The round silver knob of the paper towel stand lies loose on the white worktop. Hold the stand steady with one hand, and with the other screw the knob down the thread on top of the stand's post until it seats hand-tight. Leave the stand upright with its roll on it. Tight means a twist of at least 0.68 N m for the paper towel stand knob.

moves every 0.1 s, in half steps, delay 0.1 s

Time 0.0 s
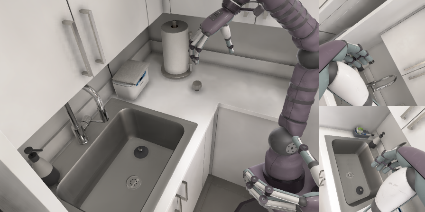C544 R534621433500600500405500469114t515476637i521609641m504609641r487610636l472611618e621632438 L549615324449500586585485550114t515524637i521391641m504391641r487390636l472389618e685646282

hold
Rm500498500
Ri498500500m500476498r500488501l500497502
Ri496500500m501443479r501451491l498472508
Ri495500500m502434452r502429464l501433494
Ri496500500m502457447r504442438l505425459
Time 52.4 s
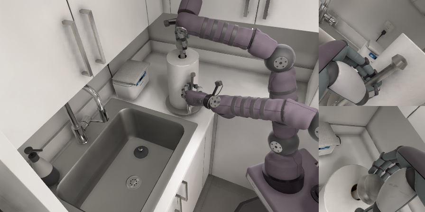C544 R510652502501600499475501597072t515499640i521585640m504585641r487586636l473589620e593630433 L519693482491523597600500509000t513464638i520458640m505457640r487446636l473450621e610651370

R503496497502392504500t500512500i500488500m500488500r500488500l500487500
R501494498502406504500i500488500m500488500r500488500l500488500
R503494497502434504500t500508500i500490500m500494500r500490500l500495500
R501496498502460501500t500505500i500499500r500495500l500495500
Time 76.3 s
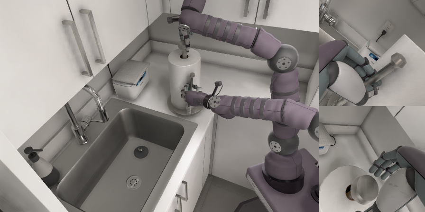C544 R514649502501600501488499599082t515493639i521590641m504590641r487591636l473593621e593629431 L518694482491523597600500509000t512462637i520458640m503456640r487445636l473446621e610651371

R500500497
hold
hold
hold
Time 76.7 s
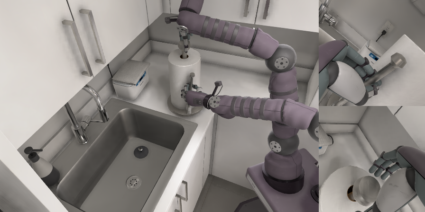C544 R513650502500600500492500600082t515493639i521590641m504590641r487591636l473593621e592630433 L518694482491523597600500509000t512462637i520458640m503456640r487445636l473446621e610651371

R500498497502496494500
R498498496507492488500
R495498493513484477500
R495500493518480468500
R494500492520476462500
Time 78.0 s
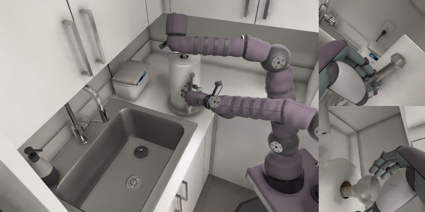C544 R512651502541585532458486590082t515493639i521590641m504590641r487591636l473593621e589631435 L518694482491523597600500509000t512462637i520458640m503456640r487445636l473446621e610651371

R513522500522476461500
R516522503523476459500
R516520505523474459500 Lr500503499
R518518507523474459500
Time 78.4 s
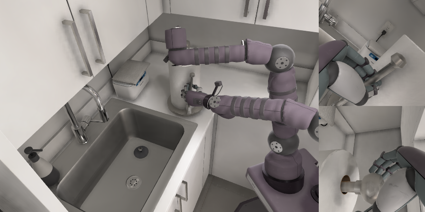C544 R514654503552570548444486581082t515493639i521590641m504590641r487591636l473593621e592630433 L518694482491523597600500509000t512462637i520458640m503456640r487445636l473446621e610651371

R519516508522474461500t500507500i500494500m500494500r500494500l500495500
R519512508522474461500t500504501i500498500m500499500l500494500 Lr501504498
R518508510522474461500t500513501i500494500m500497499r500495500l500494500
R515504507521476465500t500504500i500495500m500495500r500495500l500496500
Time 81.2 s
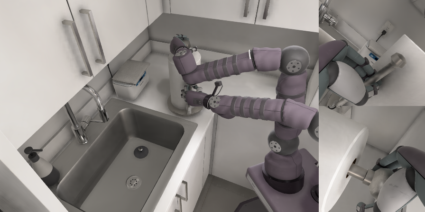C544 R519656507556528578419500559032t515508640i521558641m504553641r487554636l473557621e599627424 L518694482491523597600500509000t512462637i520458640m503456640r487445636l473446621e610651371

Rt500504499i500498499m500499499l500496500
Rt501514499i500493498m500498498
Rt501524497i499487496m500495497
Rt502528494i499486494m500493496
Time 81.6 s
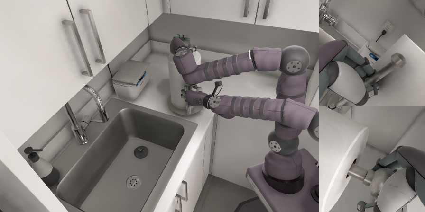C544 R518656508556528578419500558025t515513639i521555640m504551640r487549636l473552621e599627424 L518694482491523597600500509000t512462637i520458640m503456640r487445636l473446621e610651371

hold
Rt501517495i499486496m501488497r500493500l500493500
Rt501513497
Ri498488497m500488497
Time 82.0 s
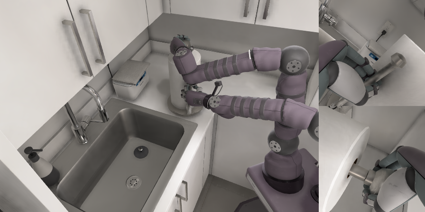C544 R519656508556528578419500559000t516534636i521546636m504547638r487548636l473550621e599627424 L518694482491523597600500509000t512462637i520458640m503456640r487445636l473446621e610650371

Rt501517495i498487496m500488496r501496498
R501492496502500501500r501496498
hold
R501492496t501519494i497490495r500499499 Ll501503499
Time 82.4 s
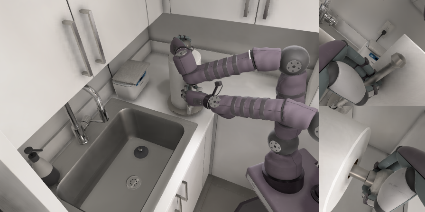C544 R519656508556527578419501558000t516532637i522542638m504544640r488542636l473545621e599627424 L518694482491523597600500509000t512462637i520458640m503456640r487445636l473446621e610650371

hold
R504494495500502503500
R505494497500512503500 Ll500502499
R507496495500524503500 Lr500504499
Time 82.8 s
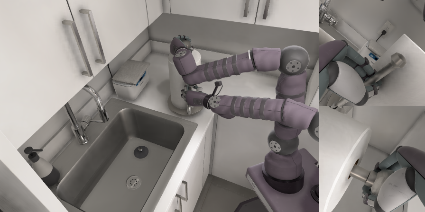C544 R519656508557527578419501559000t515532637i520542638m504543640r487542635l473545621e599627424 L518694482491523597600500509000t512462637i520458640m503456640r487445636l473447621e610650371

R507498495500536503500
R505498494500542503500
R504498493500536503500t503519494i499489495m501490495r500500501 Lr501504498
hold
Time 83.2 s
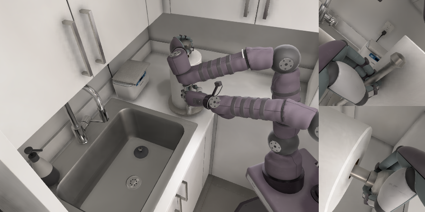C544 R520657507567527569428501570000t515532637i519542638m504541640r487542635l473545621e593629431 L518693481491523597600500509000t511462637i520458640m503456640r487446637l473446621e610650370

Rt504521493i499487494m500493496r501497499
hold
Ri501487494m499494497r501498499
Rt504521493i502486493
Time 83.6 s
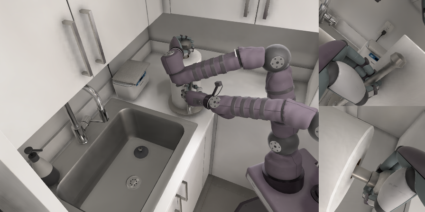C544 R521657507574527562435501576000t515532637i516542639m505539639r488540635l473545621e589631435 L518693482491523597600500509000t511462637i520458640m503456640r487446636l473447620e610650370

hold
Rt503521493i498486493
Rt502516495i498490495m500495497r500499500
Rt501506498i499496498m500498499r500499500
Rt500499500i500501500m500501500r500501500l500501500
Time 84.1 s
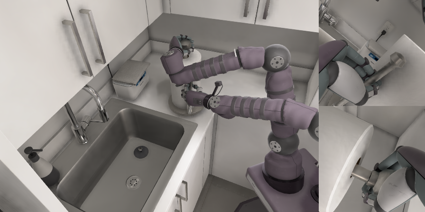C544 R521657507574527562436501577000t516532637i521541639m505539639r488541635l473545621e589631436 L519693482491523597600500509000t511462637i520458640m503456640r488446636l473447620e610650371

Rt500497500i500503500m500503500r500503500l500504500
Rt500496500i500505500m500505500r500504500l500506500
Rt499482501i502522500m500520500r499524501l500519500
Rt499472501i500535499m500536499r498532500l500524500
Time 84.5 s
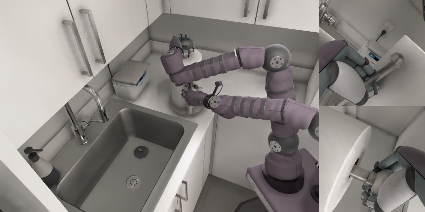C544 R521656506574527562436500577003t516527638i521546640m505545640r488545636l473550621e589631436 L519693482492523597600500509000t511462637i520458640m503456640r488446636l473447620e610650371

Rt499472500i499530499m499531499r500527500
Rt500491500i499513500m499514500r501512499l500514500
Rt500506500i500499501m499500501r501503500
Rt500510500
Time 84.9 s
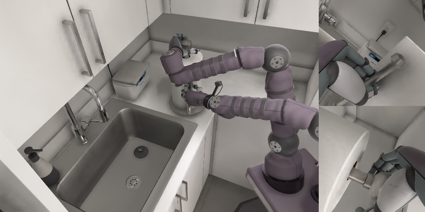C544 R520656506574527562436500577061t515502639i521578639m504578639r487576636l473575621e589632436 L519694482491523597600500509000t511462637i519458640m503456640r488446636l473447620e610651371

Rt500505501m500498501
Ri500499501
Ll499501500
hold
hold
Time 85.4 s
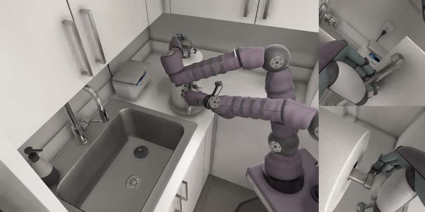C544 R520657506574527562436500577051t515509640i521574641m504575641r487576636l473577621e589632436 L518694482491523597600500509000t511462637i519458640m503456640r488446636l472446621e610651371

R501498498499502507500t500494500i500506500m500506500r500506500l500507500 Ll501502499
R500498497496506515500t500491500i500510500m500509500r500509500l500510500
R497496495491512526500m500508500
R495494493488516534500
R489490491486518540500 Ll500501500
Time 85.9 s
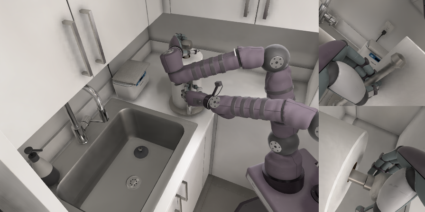C544 R520657506573533559438498578067t515501640i521583641m504583641r487584636l473587621e588632436 L518694482491523597600500509000t511462637i519459640m503456640r488446636l473446620e610651371

R488486490486518543500
R483480489486520543500
R482476488486520543500
R483470489486520543500
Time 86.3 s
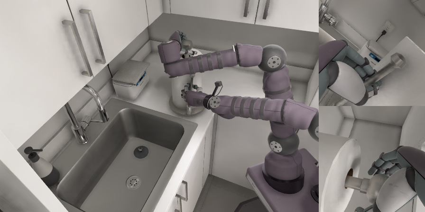C544 R518657504569553549447491584069t515500640i521584641m504584641r487585636l473587621e586633438 L518694481491523597600500509000t511462637i519459640m503456640r488446636l473446621e610650371

R483464489486520543500
R486460491486520543500
R489458491485520544500 Ll500502499
R494458495485520544500
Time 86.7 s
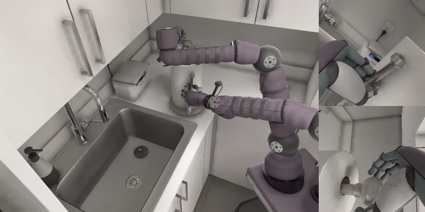C544 R514653502560571537459488590069t515500640i521584641m504584641r487585636l473587621e583635440 L518694481491523597600500509000t511462637i519459640m503456640r488446636l473446621e610650371

R498460496486520543500t500507500i500494500m500494500r500494500l500495500
R503460500486520543500t500505500i500499500m500499500l500494500 Ll500501500
R507464501487518544500t500512500i500494499m500497499r500494500l500494500
R513470503487518544500t500507500i500495500m500495500r500495500l500496500
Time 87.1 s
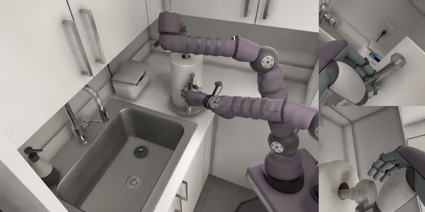C544 R512648501545586525472487595061t515505640i521581641m504581641r487580636l473583621e581635441 L518694481491523597600500509000t511462637i519459640m503456640r488446636l473446620e610650371

R516476505486520543500t500500499m500495500r500495500l500496500
R521480506485520544500t500497500i500495500m500495500r500496500l500496500
R521486506486520543500t500499500i500496500m500495500l500496500
R521490506487518541500m500496500
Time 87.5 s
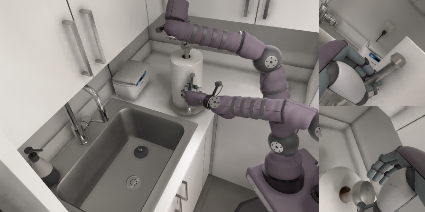C544 R513644501525596514485490598053t515508639i521575641m504576640r488574636l473578621e584634439 L518694481491523597600500509000t511462637i519459640m503456640r488446636l473446620e610650371

R519494505489516535500t500503500r500499500
R516496505490512528500t500510499i500494499m500498499
R513496503492510522500t500502500i500499500m499500500
R510496500496506515500t500506499i500496499m500498499
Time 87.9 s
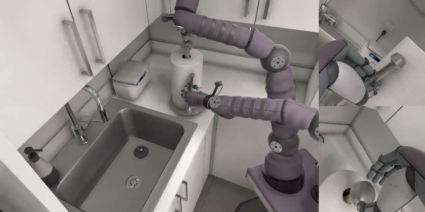C544 R514644502506600506496494600044t515512640i521571641m504572640r488573636l473575621e589631435 L518694481491523597600500509000t511462637i519459640m503456640r488446636l473446621e610650371

R506496499498504509500t500496500i500503500m500501500
hold
Rm500501501
Ll501502500
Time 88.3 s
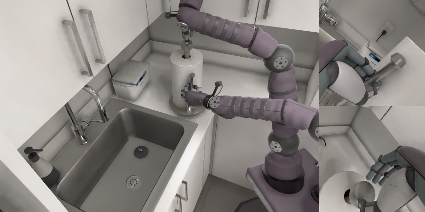C544 R515644502500600504499496600044t515513639i521571640m504572640r488573636l473575621e591630433 L518693481491523597600500509000t511462637i519459640m503456640r488446636l473446621e610650371

hold
R503498497t500501500r500498500l500499500
R507500495t500506500i500498500m500499500 Ll500502499
R508502494t500501500i500501500
R508506494t500506500i500497500m500498500
R504510495t500498500i500499500m500499500
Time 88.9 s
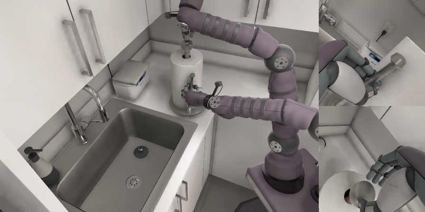C544 R515644502500600504499496600041t515515639i521571640m504571641r488571636l473574621e592630433 L519693481491523597600500509000t511462637i519459640m503456640r488446636l473446621e610650371

R503514497
R503516500
R503514500
hold
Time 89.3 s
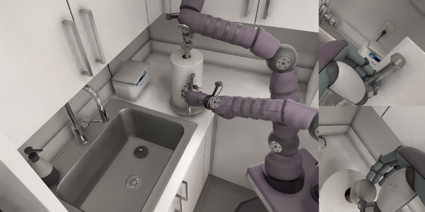C544 R515645501500600504499496600043t515512639i521570640m504571641r488571636l473574621e593629432 L519693481491523597600500509000t511462637i519459640m503456640r488447636l473446620e610650371

Ri499500500r500497500l500496500
Rt500508500i500497500m500498500r500495500l500494500
Rt501513499i500494499m500497499
Rt501519497i500491498m500495498
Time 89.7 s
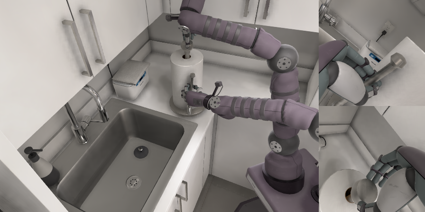C544 R515646501500600504499496600046t515511639i521571640m504571641r488568636l473571621e593629431 L518693481491523597600500509000t511462637i519460639m503456640r488447636l473446620e610650371

R501498498t501517498
Ri499493498
hold
hold
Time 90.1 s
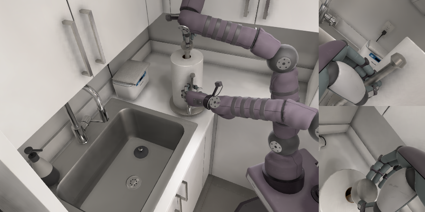C544 R516646501500600504499496600044t515512639i521571640m504572640r488566636l473569621e593629432 L519693481491523597600500509000t511462637i519460639m503456640r488447636l473446620e610650371

Ll500501500
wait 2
Li499513493
Rt501515498 Lt506477490m501506497
R501498498t501507499i500496499m500497499 Ll500502499
Rt500499500i500501500m500501500 Lm501507496
Rt500498500i500502500m500502500r500503500l500503500
Rt500496500i500504500m500505500r500505500l500505500 Lt507476490l501501500
Rt501492500i500508500m500508500r500512500l500512500 Li499514493m502508496
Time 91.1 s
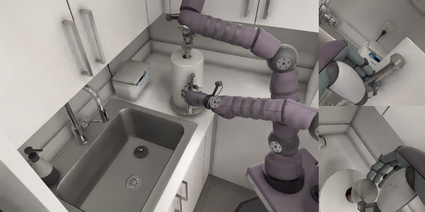C544 R516646502500600504499496600047t514511639i521573640m503573640r488567636l473569621e593629432 L519693481491523597600500509000t510462637i519460639m503456640r488447636l473446620e610650371

Ri500506500m500505500r500511500l500512500
Rt500497500m501502500r500508500
Li496511494
R504504498500494500500t500501500 Lt506476490
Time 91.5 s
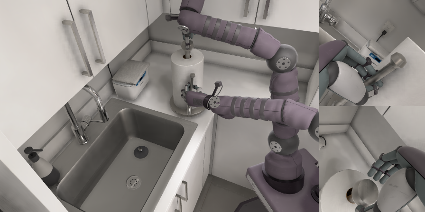C544 R515646502500600504499496600061t515503639i521579640m503580641r488579636l473582621e593629432 L518694481491523597600500509000t512461637i522462639m504456640r488447636l474446620e610650370

R503512500497484500500 Ll500502499
R503518500496474499500
R503516500497468500500
R504512498499472502500 Lr500502499l500501500
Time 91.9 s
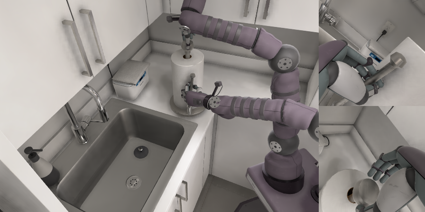C544 R515648502500600503493497600060t515504639i521579640m504579641r488580636l473583621e594629430 L518694481491523597600500509000t513460637i523464638m504456640r488448635l474446620e610650370

R504506498500480500500
hold
Rt500499500i500499500m500499500r500499500
Ri500495500m500495500r500495500l500496499 Li495510494l501501500
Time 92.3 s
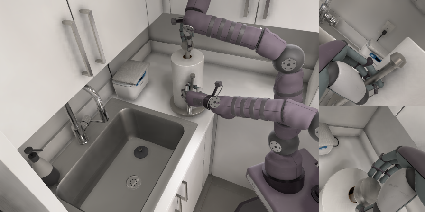C544 R515649502500600502480498598060t515504639i521579640m504579641r488580636l473583621e597628428 L518694481491523597600500509000t513460637i523464638m504456640r488448635l474446620e610650370

hold
Ri500495500m500495500r500495500l500496500
Ri500495500m500499500r500495500l500495500 Li498509495
Ri500501500r500495500l500493500 Ll500502499
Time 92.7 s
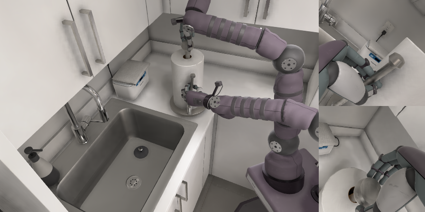C544 R516649502500600502480498598057t515503640i521575640m504575641r488575636l473579620e597628428 L519693481491523597600500509000t511460637i519463638m504454641r488449635l474445621e610650370

Rt500513500i500495499m500497499
Rt501525498i499489497m500494498 Lt504478491i495509495m500509495
Rt502531496i499485496m500491497
R501500498i499485496
